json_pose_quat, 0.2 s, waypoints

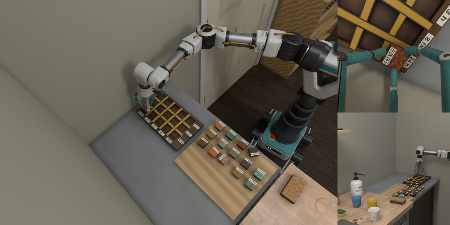R 587 -686 51, 9 -12 -99, 98 -16 11, 39, tips 0 -22 199, 24 14 199, -24 14 199. Base. Camera 965 -90 1145, -33 -37 -87, -61 79 -11
{"arm": {"position": [0.587, -0.686, 0.051], "rotation": [0.075, 0.761, 0.644, -0.003], "gripper": 0.039, "thumb": [0.000, -0.022, 0.199], "index": [0.024, 0.014, 0.199], "middle": [-0.024, 0.014, 0.199]}, "base": [0.000, 0.000, 0.000]}

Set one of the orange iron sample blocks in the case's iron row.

{"arm": {"position": [0.590, -0.691, 0.040], "rotation": [0.014, 0.764, 0.645, 0.000], "gripper": 0.023, "thumb": [0.000, -0.021, 0.198], "index": [0.007, 0.011, 0.195], "middle": [-0.008, 0.011, 0.195]}}
